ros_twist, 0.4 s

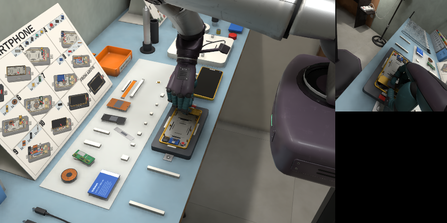R 380 -166 20, -8 0 -100, -4 100 1, 2, tips 18 34 106, 18 60 108, 7 43 74, -10 40 66, -22 40 59. Camera 189 556 674, 25 -71 -66, -94 -34 1

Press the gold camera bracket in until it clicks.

twist: {linear: {x: 0.000, y: -0.010, z: -0.003}, angular: {x: -0.01, y: 0.08, z: -0.01}}
gripper: {position: 0.002}
thumb: {thumb_x: 0.000, thumb_y: 0.000, thumb_z: 0.000}
index: {index_x: 0.000, index_y: -0.002, index_z: -0.002}
middle: {middle_x: 0.000, middle_y: 0.000, middle_z: 0.000}
ring: {ring_x: 0.000, ring_y: 0.000, ring_z: 0.000}
little: {little_x: 0.000, little_y: 0.000, little_z: 0.000}
